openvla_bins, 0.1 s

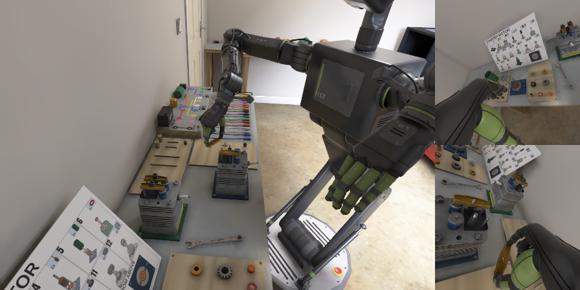R -13 -19 952, -2 82 57, -69 40 -60, 38, tips 15 11 124, 15 83 125, 6 45 63, -10 42 56, -22 42 51. L 253 77 451, -2 83 56, 90 -23 36, 96, tips 15 12 123, 21 -106 124, 4 -106 125, -13 -107 122, -28 -104 102. Base. Camera 652, 2 -83 -56

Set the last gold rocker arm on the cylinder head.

134 126 116 128 149 142 62 128 128 128 128 128 128 128 128 128 128 128 128 128 128 128 128 128 128 128 128 128 255 128 128 128 128 128 128 128 128 128 128 128 128 128 128 128 128 128 128
